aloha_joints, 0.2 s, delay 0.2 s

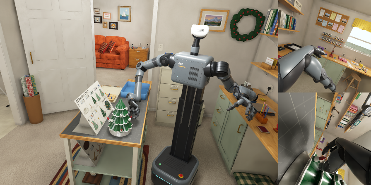R joints -10 68 -41 104 18 29 -54, 491 -265 90, 95 16 -28, -16 99 4, 16, tips 17 24 123, 25 69 124, 6 44 70, -13 41 62. L joints -52 17 45 140 -112 29 -136, 369 419 338, 83 -33 -46, -47 -86 -22, 96, tips 17 13 122, 29 -106 123, 6 -107 125, -18 -107 121. Torso joints 797. Base. Camera 1453 450 836, -75 -51 -41, -58 81 5
[-0.906, 0.298, 0.780, 2.449, -1.959, 0.507, -2.375, 1.00, 0.017, 0.013, 0.122, 0.029, -0.106, 0.123, 0.006, -0.107, 0.125, -0.018, -0.107, 0.121, -0.171, 1.195, -0.710, 1.822, 0.306, 0.514, -0.938, 0.17, 0.017, 0.024, 0.123, 0.025, 0.069, 0.124, 0.006, 0.044, 0.070, -0.013, 0.041, 0.062, 0.797, 0.000, 0.000, 0.000]

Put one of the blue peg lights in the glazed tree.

[-0.907, 0.297, 0.779, 2.450, -1.959, 0.506, -2.375, 1.00, 0.017, 0.013, 0.122, 0.029, -0.106, 0.124, 0.006, -0.107, 0.125, -0.018, -0.107, 0.121, -0.566, 1.203, -0.362, 2.030, 0.449, 0.434, -0.985, 0.20, 0.017, 0.022, 0.124, 0.026, 0.071, 0.125, 0.006, 0.044, 0.074, -0.013, 0.040, 0.067, 0.797, 0.000, 0.000, 0.000]
